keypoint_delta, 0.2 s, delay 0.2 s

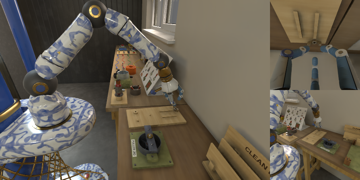R 220 397 638, 40 91 11, 25 -23 94, 36, tips 0 -26 146, 22 13 146, -23 13 146. Base. Camera 479, 0 46 89, 100 0 0

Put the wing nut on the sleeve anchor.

R547513512434511481439528482t500500500i500500500m500500500 B500500500
